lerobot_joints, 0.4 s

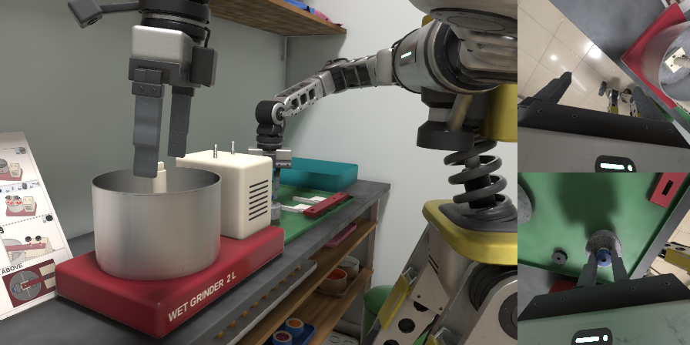R joints 85 63 -108 116 -103 71 139, 370 -268 88, 0 0 -100, -99 -12 0, 25. L joints 95 70 -83 109 -88 97 45, 421 331 280, 10 1 -100, 10 -100 0, 110. Torso joints 422. Base. Camera 266 736 348, 13 -97 -20, -99 -13 3
{"right_j1.pos": 84.9, "right_j2.pos": 63.1, "right_j3.pos": -108.4, "right_j4.pos": 115.9, "right_j5.pos": -102.6, "right_j6.pos": 70.7, "right_j7.pos": 138.7, "right_grip.pos": 23, "left_j1.pos": 95.4, "left_j2.pos": 69.5, "left_j3.pos": -82.7, "left_j4.pos": 108.8, "left_j5.pos": -88.3, "left_j6.pos": 97.3, "left_j7.pos": 44.9, "left_grip.pos": 100, "t1.pos": 422.1, "forward.pos": 0.0, "left.pos": 0.0, "turn_left.pos": 0.0}

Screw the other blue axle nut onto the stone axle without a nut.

{"right_j1.pos": 84.9, "right_j2.pos": 63.1, "right_j3.pos": -108.4, "right_j4.pos": 116.0, "right_j5.pos": -102.7, "right_j6.pos": 70.7, "right_j7.pos": 137.8, "right_grip.pos": 34, "left_j1.pos": 95.5, "left_j2.pos": 69.5, "left_j3.pos": -82.7, "left_j4.pos": 108.8, "left_j5.pos": -88.3, "left_j6.pos": 97.3, "left_j7.pos": 44.9, "left_grip.pos": 100, "t1.pos": 422.1, "forward.pos": 0.0, "left.pos": 0.0, "turn_left.pos": 0.0}
